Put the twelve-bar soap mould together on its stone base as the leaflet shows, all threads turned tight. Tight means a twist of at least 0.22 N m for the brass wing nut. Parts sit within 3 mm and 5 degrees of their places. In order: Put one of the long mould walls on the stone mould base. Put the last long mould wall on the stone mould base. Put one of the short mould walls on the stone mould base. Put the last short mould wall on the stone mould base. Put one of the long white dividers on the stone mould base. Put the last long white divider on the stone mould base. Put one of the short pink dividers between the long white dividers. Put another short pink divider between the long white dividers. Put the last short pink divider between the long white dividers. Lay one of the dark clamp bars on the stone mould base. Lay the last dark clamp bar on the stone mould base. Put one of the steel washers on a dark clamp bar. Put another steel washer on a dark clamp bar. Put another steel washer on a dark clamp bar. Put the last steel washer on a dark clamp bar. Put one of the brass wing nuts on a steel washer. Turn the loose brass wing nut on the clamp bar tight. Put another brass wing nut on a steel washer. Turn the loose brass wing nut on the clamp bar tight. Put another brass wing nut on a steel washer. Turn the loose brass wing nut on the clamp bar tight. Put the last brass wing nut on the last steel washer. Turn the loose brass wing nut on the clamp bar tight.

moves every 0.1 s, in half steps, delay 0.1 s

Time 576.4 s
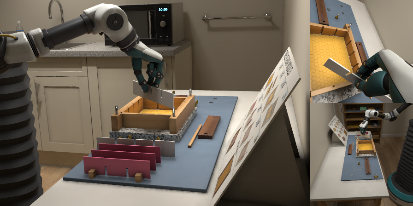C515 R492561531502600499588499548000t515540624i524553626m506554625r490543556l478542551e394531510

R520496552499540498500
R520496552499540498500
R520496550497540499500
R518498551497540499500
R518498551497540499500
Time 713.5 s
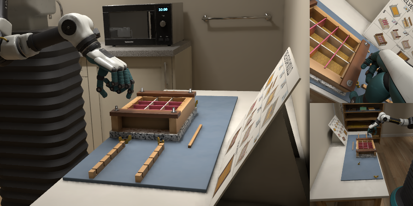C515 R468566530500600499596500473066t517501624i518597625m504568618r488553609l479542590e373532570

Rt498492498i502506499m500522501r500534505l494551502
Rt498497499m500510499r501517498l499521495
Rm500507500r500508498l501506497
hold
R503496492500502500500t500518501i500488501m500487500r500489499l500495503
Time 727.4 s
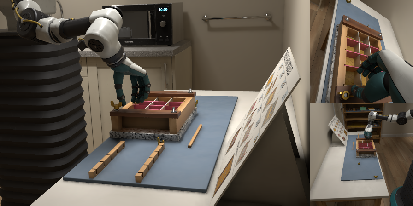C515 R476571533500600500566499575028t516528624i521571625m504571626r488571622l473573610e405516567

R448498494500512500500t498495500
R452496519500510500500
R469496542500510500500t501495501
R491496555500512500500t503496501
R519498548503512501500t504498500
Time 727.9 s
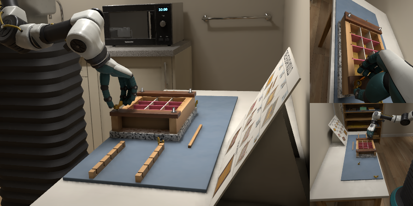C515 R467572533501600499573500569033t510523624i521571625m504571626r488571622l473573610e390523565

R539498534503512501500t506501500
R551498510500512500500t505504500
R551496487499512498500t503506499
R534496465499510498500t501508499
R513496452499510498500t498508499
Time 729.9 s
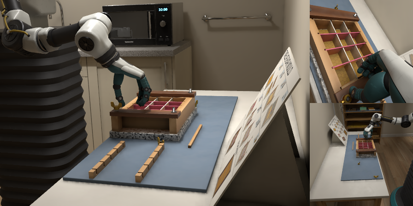C515 R478572531500600501594499534029t520526624i521571625m504571626r488571622l473573610e392525568

R446498493498512501500t494497500
R452500521500512500500t495494501
R469498542500510500500t498493501
R496498551500510500500t500494501
R523496547500512500500t503495501
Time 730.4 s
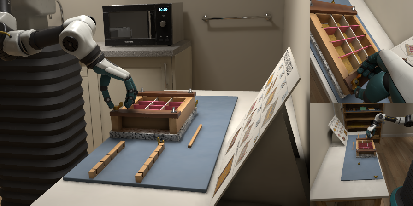C515 R468572533500600500597500525032t510524624i521571625m504571626r488571622l473573610e378529567

R541498529500512500500t504498501
R552498506500512500500t506501501
R546498480500512500500t505504500
R532496460500512500500t503506499
R506496450500510500500t501508499
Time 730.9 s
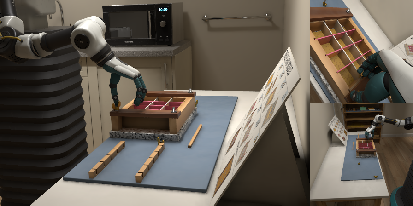C515 R478573535500600500599500515039t518517625i521571625m504571626r488571622l473573610e389530572

R482496449497510499500t498508499
R462496463497512499500t495506499
R449498484498512501500t492502499
R449500511500510500500t493497500
R460500535500510500500t495493501
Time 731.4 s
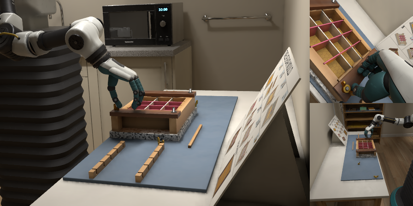C515 R472572527500600500600500504025t515531623i521571625m504571626r488571622l473573610e380529568

R488498546500510500500t498492501
R515496544500510500500t501493501
R529496530500510500500t503495501
R527496515500508500500t505497501
R510496505t506501501
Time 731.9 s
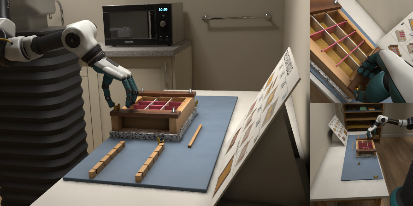C515 R472573534500600500600500496038t509518624i521571625m504571626r488571622l473573610e379533573

R489496500t507502500i500496500m500496500r500496500l500498500
R474494499t505512499i500496499m500497499r500494500l500494500
R470492499t504525494i500490497m500495498
R478494500t504537487i500483494m500491496r500499500l500498499
R489496500t504535485i499482494m501490497r500497500l500497499
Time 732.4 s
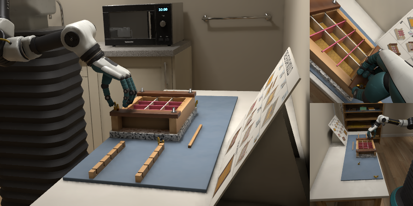C515 R468572534500600500600500495017t516532622i521562623m504566624r488566622l473568610e373532570

Rt503524489m501492498r500496500l500496500
Rt501514494i500494499m500493499r500494500l500494500
R505494502t500508498i500497500m500495500r500495500l500495500
Rt501512495i500495499m500494499
R503496501500496500500t503524487i500490495m500492497r500494498
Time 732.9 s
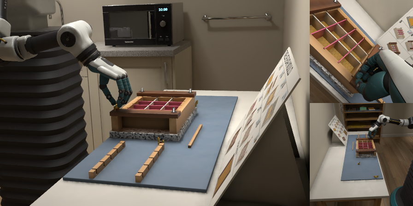C515 R467572534500600500600500495002t516540621i520554622m504561624r488561622l473561609e372532570

R503496501500494500500t504526485i500489495
Rt504529485i499487495m501489497l500497500
R503494501500504500500
R503496503500520500500t503529484i499485493m501489496l500496500
R505498502501534502500t503530483i500482492m501487495l500496500
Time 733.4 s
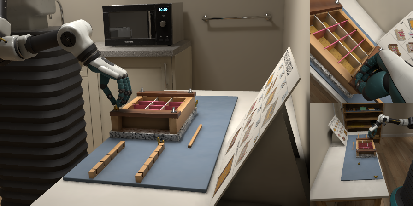C515 R468572534501600500600499495000t517541621i519554623m504559625r488557621l472558609e372532570

R504498500501540502500t504531483r500498500
R504498500501542502500
R504498500500542500500
R504498500500542500500t504532481i497485492r500497499
R504498500501542502500
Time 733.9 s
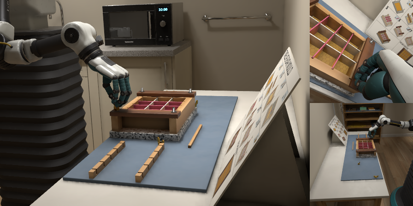C515 R469572534501600500593499462000t517540622i523552623m505559625r487558622l472554609e375537577

R504498500501542502500
R504498499499544503500i495488494m500486493
R503498497498542501500t505532481i496494498m500483492r501496499l500498500
R502500495501542502500t506532482i497494498
R502500493501542502500i498492497
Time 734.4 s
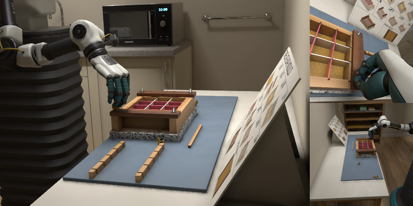C515 R470572534501600500574499432000t513542621i521544620m504560626r487559622l472553609e381541585

R500500489501544502500t510533481i499491496m502481491l500499500
R498500490501544502500t511534480l500499500
R495498487499544503500t514536480
R495498487499542503500t515537479i500491495m497487493r501492497l500499500
R493498488499542503500
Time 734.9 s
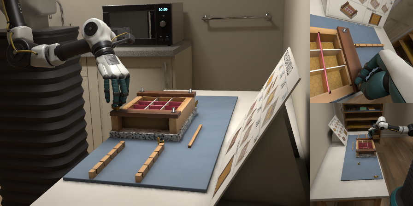C515 R471572534501600500545500411000t510541622i519541620m508554625r488561623l472552609e390541592

R490500487499544503500t515536478i500494496
R486500486500544504500t512534481m500487494
R483500485500544504500i500498498
R484500487500546504500
R484500487500546504500
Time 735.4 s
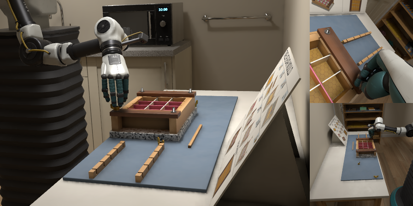C515 R473572533502600501515500401000t507541622i520537617m506555625r488562623l472551609e397540594

R484500487500546506500
R482500488500544506500
R480500488500546504500
R479500491500540504500
R480500493500526504500
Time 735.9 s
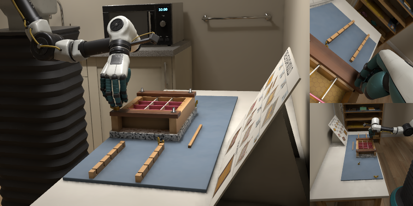C515 R473571531502600500476500403000t505540622i520536616m506555625r489564624l472551609e408535595

Rt515536480i500499500r499489496
hold
hold
Rt510523491m499493497r499493498
Rt502504499m500499500r500499500
Rt500498500i500502500m500502500r500502500l500502500
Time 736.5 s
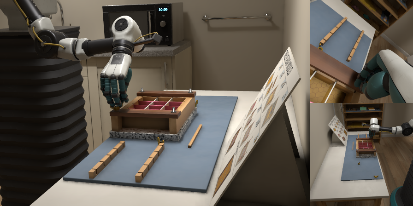C515 R473571531502600499470500404000t504538622i520535617m506554625r489566624l472551609e409534595

Rt500497500i500505501m500505500r500504500l500504500
Rt502494500i500512503m500510500r500505499l500509500
R480498499t508493501i500518506m499512501r499505498l500511500
Rt512493502i501519507m499515502r499499499
Rt508497501i501514505m497511501r499495499l500507500
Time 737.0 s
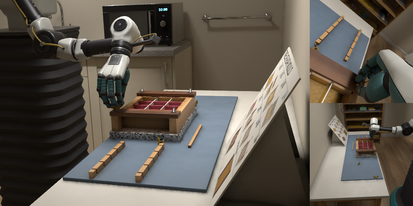C515 R470572530501600500468500405015t511529624i520554623m506564625r488571622l472563609e408534595

Rt504500500i501509502m498502500r499494499
Rt501501500i501505501m499497500
hold
hold
Rt501503500l501495500
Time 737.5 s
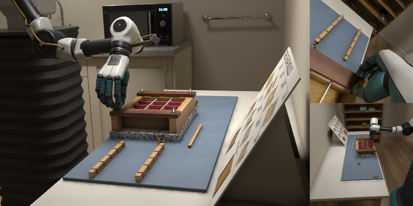C515 R470572530500600500469500405021t514528624i521563625m504565625r487566621l472567609e409534595

Rt501505499i500498500
R499482503
R499464503m500499500l500498500
R500452500
R498456501t500498501i500503500l500505500
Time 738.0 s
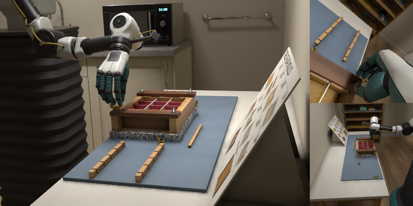C515 R470567530500600500469500405015t515533623i521561625m504564625r487565621l473561609e409533594

R499470503l500506500
hold
R499494503
hold
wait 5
B500500502
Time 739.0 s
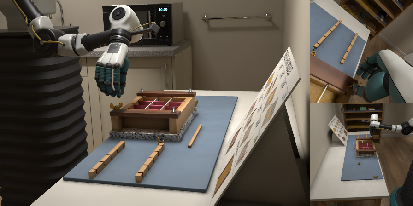C515 R471564530500600500469500405020t515529624i521564625m504564625r487565621l473567609e410533594

B500500511
B500500525
B500500539
R501498502 B500501552
B500501560
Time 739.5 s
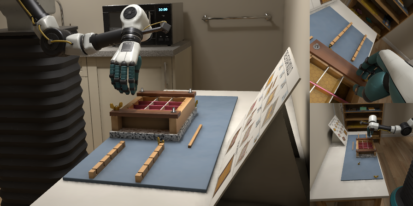C515 R485564542500600500480500402020t515529624i521564625m504564625r487565621l473567609e418533598

R499496503 B499501568
B499500571
B500500573
B500501569
B500501562
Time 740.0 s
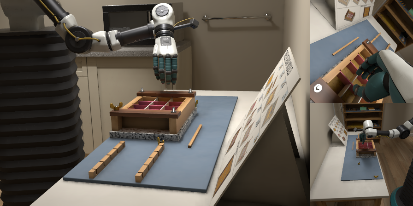C515 R514564576500600500506500400020t515529624i521564625m504564625r487565621l473567609e435533612

B500500553
B500500544
B500501530
B500500515
hold
